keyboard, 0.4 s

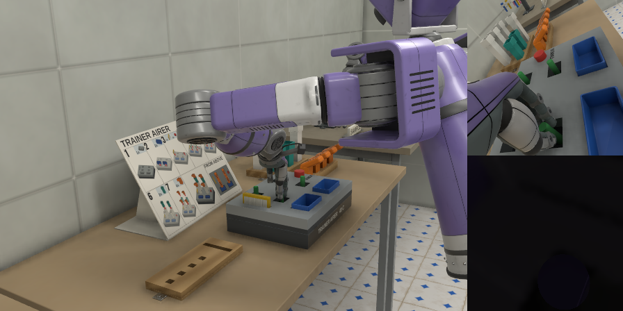R 347 321 1496, 0 100 0, -60 0 -80, 62, tips 15 8 125, 24 85 126, 6 85 126, -10 40 66. L 111 461 1234, 4 100 3, -17 4 -98, 6, tips 14 -36 124, 24 -57 125, 6 -58 125, -11 -43 56. Base. Camera 563, -1 27 96, 100 4 0

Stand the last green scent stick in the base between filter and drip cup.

L> z8 thumb 0 8 1 index 1 -7 1 middle 0 -6 1
